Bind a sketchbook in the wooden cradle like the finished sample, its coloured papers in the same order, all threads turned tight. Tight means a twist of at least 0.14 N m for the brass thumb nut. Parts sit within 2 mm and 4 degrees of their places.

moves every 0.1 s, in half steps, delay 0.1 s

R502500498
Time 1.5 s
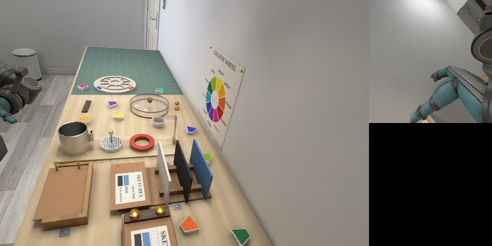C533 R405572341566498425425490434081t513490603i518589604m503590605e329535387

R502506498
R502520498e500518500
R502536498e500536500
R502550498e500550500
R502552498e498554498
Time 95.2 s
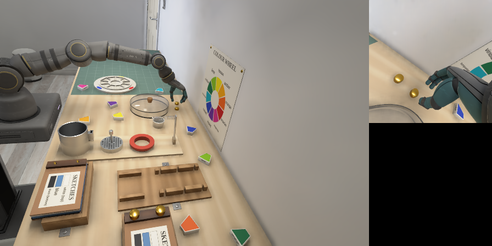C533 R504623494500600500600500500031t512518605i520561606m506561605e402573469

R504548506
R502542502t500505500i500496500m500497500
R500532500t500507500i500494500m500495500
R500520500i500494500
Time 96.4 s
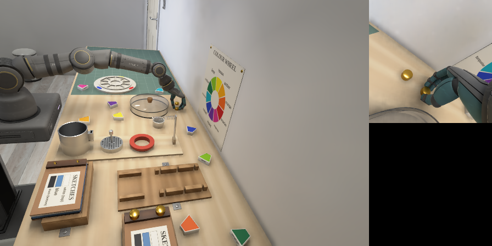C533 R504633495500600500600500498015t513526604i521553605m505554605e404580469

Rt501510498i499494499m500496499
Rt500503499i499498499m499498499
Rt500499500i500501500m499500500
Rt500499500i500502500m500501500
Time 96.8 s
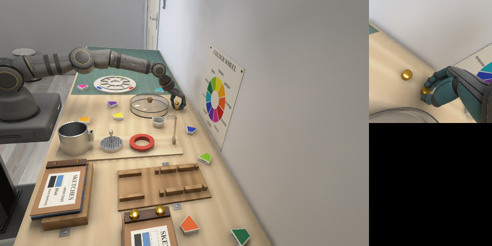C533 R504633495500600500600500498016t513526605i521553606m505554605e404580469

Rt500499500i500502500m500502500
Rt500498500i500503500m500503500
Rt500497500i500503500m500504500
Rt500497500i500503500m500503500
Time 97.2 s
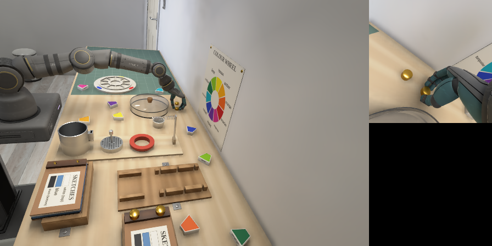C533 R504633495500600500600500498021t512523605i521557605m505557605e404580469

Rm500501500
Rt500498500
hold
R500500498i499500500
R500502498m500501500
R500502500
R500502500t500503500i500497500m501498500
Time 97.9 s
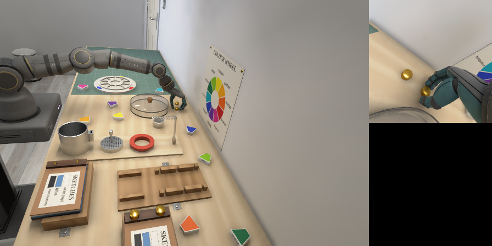C533 R504634495500600500600500498026t512520605i520559605m505559605e404580469

R500502500500498500500t500506500i500495500m500495500
Ri500495500
R500500500500500500500t500505500i500495500m500495500
Rt500505500i500495500m500495500
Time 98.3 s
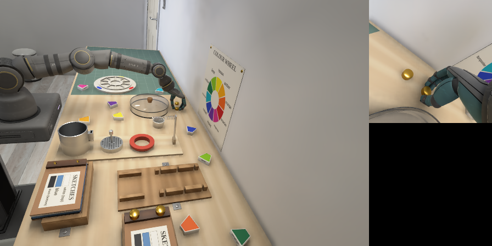C533 R504634495500600500600500498019t512524605i520555605m505555605e404580469

Rt501501500i500498500m501500500
R500500498500500500500t501507498i499498499m500498499
Rt502512496i499496498m500496498
R500496498t502515495i499494498m499494497
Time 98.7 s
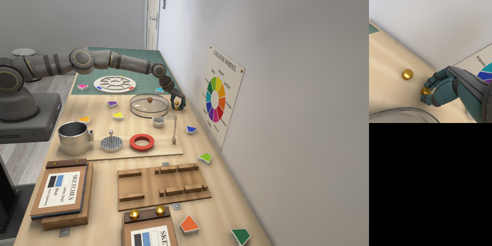C533 R504634495500600500600500498017t512524605i520553606m506554605e404580469

R502474500t501511496
R500446496t501508498i499495499m500495498
R491420483500492496500
R477404462500482494500m500496499e455388512
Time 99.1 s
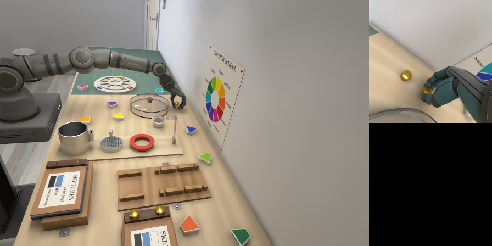C533 R504631495500600500600500498014t513526604i520553605m505554605e404579469

R457406435499466490500
R440418411499454486500
R425430392499444482500
R412438379496434480500t500511497m500495498
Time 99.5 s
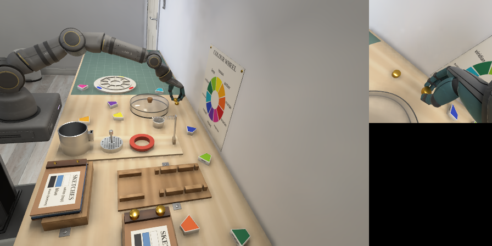C533 R500617487505600500599495512015t513526604i520553606m505554605e396559468

R403440372492428481500t500512496i499494498m500494498
R399444368486424479500t500513496
R398452364482422477500
R398464360478420478500t501512496m500494497
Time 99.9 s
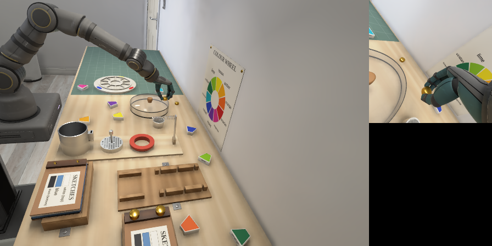C533 R487608468515599502588486546014t512526604i520552605m505554605e385538446

R398474356476420480500
R400482354474420482500
R400488354475424486500
R400492352473426490500
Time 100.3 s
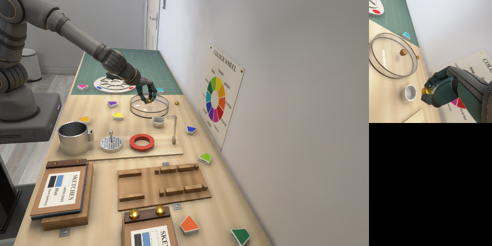C533 R472603446527596498559485579014t512526604i520552605m506554605e375531433

R400496352472432496500
R399500350470436502500
R399502350473442508500
R399504350475446512500
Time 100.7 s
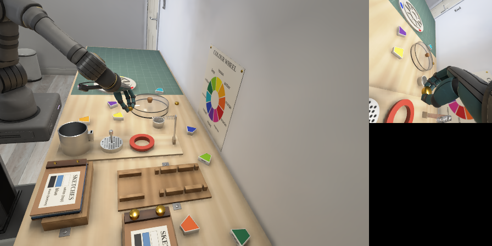C533 R457602424534594494525497597014t512526604i520552605m506554605e370529428

R401504348479448518500
R401504348486450525500
R403502347493454533500e546538444
R403500345499456538500
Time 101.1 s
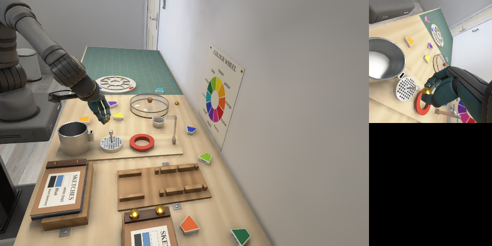C533 R442602401530595492496510599014t512526604i520552605m506554605e372531422

R405502349505460542500
R408508355508462546500
R424524382507470540500e539576416
R447544420504480528500
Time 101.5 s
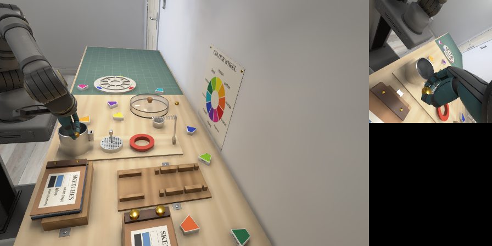C533 R427603378512599498472506596014t512526604i520552605m506554605e380540411

R470546456
R486536481501496508500t502510497i500495498m499495498
Rt502508498i500496499m499496499
R498508498
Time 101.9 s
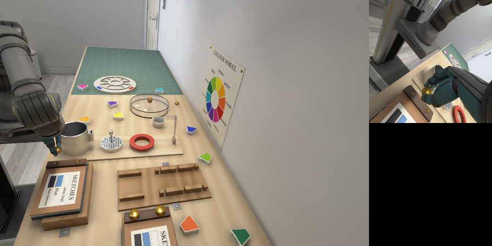C533 R420609368501600500464500593014t512526604i520552605m505554605e383547403

Rt501508498
Rt500508498
hold
hold
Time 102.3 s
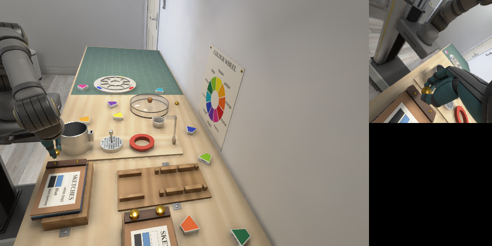C533 R420610368500600500463500593015t513526604i520553605m505554605e383548403

hold
hold
hold
R502500502
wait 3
R500500500
R496510498t501510497i499495498m500495498
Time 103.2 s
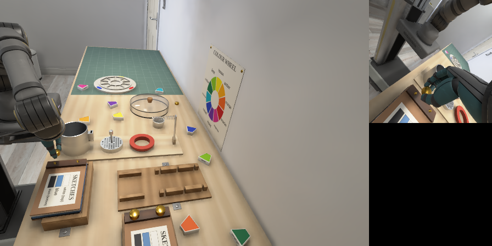C533 R420610368500600500464500593015t512526604i520552605m505554605e383548403

R492520497
R490526495t501511497i499494498m500494498
R490526495
R494524497
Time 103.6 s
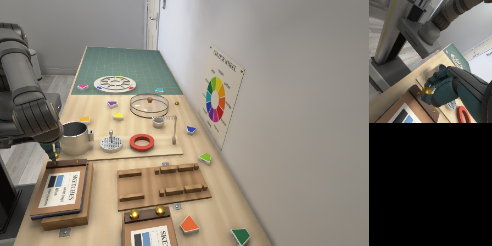C533 R419613367500600500463500593014t512526604i520552605m505554605e383548402

R498520498
R500516500
R500510504
R500508506
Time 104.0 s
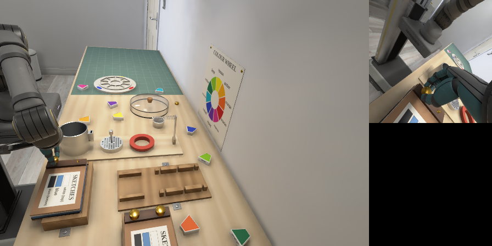C533 R419616367500600500464500593014t512526604i520552605m505554605e383549402

R502506506
R502508504
R502510500
hold
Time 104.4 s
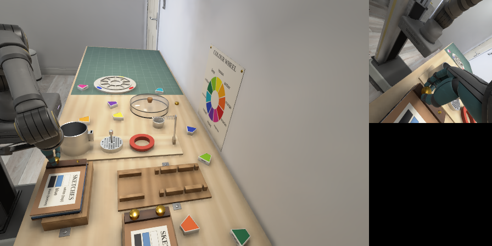C533 R419617368500600500464500593014t512526604i520552605m505554605e384549402

R500506500500508500500t500512497
R498502500500548500500
R498500500500596500500t501513496
R498500500500634500500i499494498m500494497
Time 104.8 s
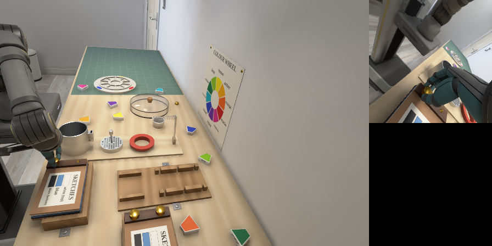C533 R419618368500600500475500597014t511526604i520552605m505553605e383549402

R498500500500654500500t503515495i498493498m500493497
R498500500500662500500m500492497
R498500500500664500500
R498500500502666500500t504515495
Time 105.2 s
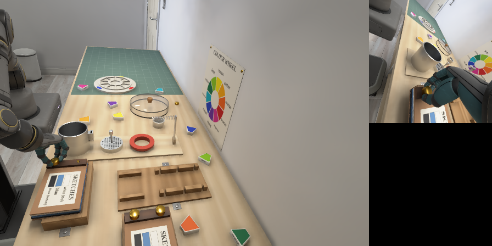C533 R418618368500600499551501586013t511527604i520552605m505553605e375540405

R498500500502664500500
R498500500500664500500
R498500500500660500500
R496500500500640498500
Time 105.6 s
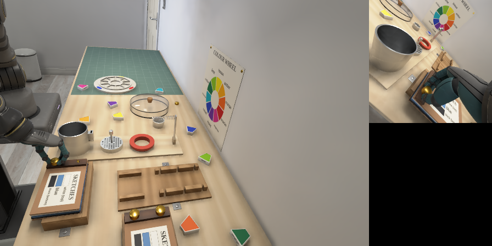C533 R418618368500600500599500515013t512527604i520552605m505553605e364530417

R496500500500618498500
R496500502498598500500
R500500502498582500500
R502500500498568500500
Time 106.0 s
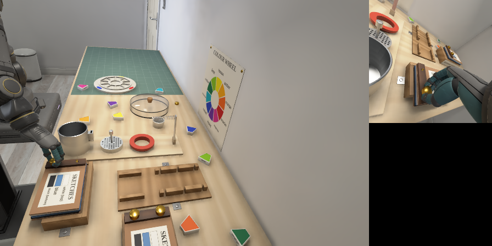C533 R418618368500600501588501453013t512527604i520552605m504553605e356526428

R504500500498556498500
R504500502500548500500i498491497
R504500502500546500500
R504500502500546500500
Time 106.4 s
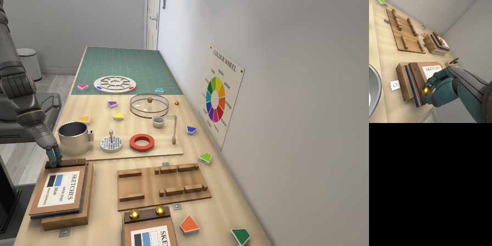C533 R418618368500600501569500428013t512527604i520552605m504553605e354525431

R504500502498556502500
R504500500498568502500
R504498500496580502500
R504498498496598502500
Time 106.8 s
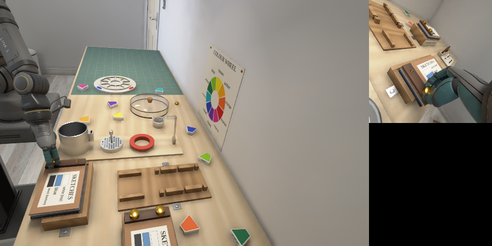C533 R418619368501600502544501410013t511528604i520552605m504554605e355525431

R504498498496622502500
R504498498496642502500
R504498498496656504500
R504498500498662504500e623556482
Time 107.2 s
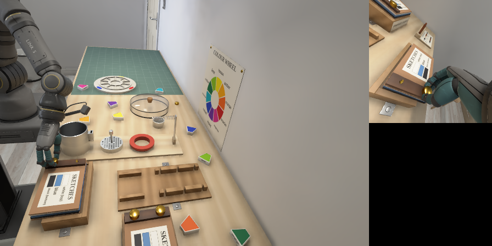C533 R418618368501600501481501402013t512527604i520552605m504553605e365527432

R504498500500664504500
R504500502500664502500
R504500502500664502500
R504500502500664502500
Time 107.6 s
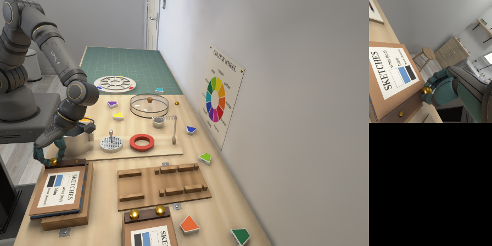C533 R418618368501600500413501452013t512527604i520552605m504553605e383536429

R504500502502664502500
R504498500502636502500
R502498500502590502500
hold
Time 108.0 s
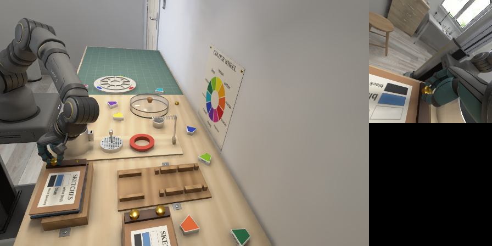C533 R419618368500600499405501531013t512527604i520552605m504553605e394548419

hold
hold
hold
hold
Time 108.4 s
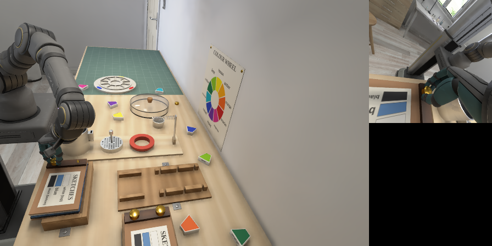C533 R419618368500600500410500543013t512527604i520552605m504553605e395551416

Rt501507498i499496499m500496499
Rt501500500i500499500m500499500
Rt500499500i500501500m500501500
Rt500499500i500502500m500502500
Rt500499500i500503500m500502500
Rt500498500i500503500m500503500
Rt501493500i500506500m500507500
Rt501494500m501505500
Rm501503500
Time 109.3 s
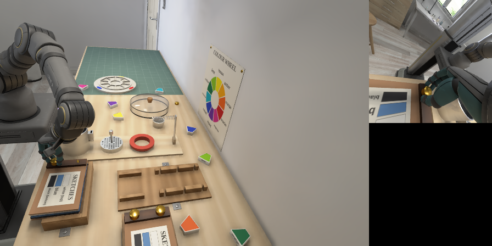C533 R419618368500600500410500543022t512522605i520557605m504558605e395550416

hold
R500500500500474500500
R498500502500428500500e485468531
R498500502500382500500
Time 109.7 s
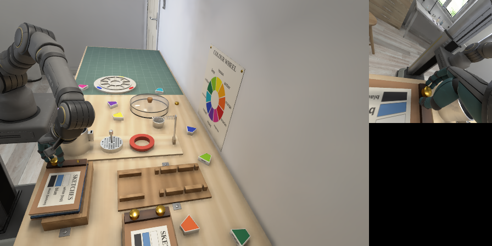C533 R419618368500600500409500541030t512518604i520560605m505561605e395550416

R500498502500354500500
R500498502500340502500
R502498502500336502500
R502498502500334502500
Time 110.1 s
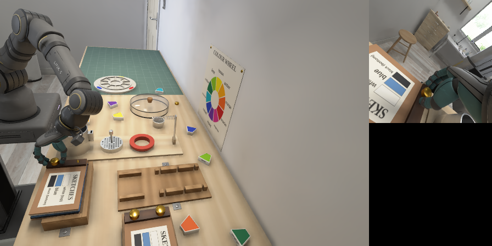C533 R418618367501600500403500475030t512518604i520560605m505561605e389541425

R502498504500334502500
R502500504500334502500
R502500506500334500500
R502502506500348500500
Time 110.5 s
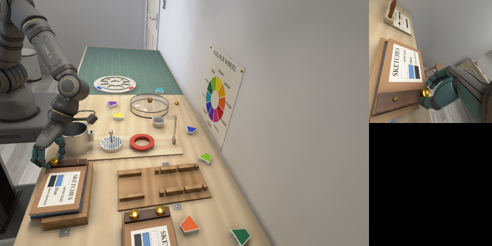C533 R418618367500600500458500409030t512518604i520560605m505561605e373530431

R502500506500372500500
R502500506500394500500
R502500504500408500500
R500500500500424498500
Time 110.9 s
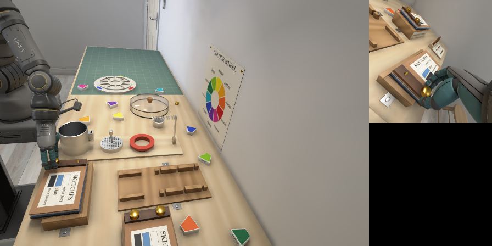C533 R418618368500600500531500405030t512518604i520560605m505561605e358526432

R500498498500438498500
R500498496498448498500
R502498496498450500500
R502498496498452500500
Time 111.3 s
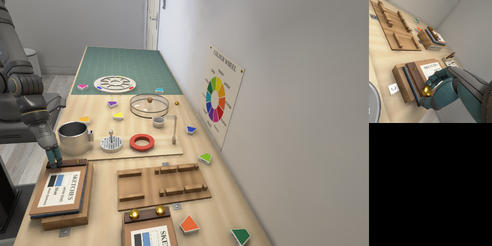C533 R418619368500600501563501423030t512518604i520560605m505561605e355525431

R502498498498446500500
R504498500500434498500
R504498500500424498500
R506498500500412496500
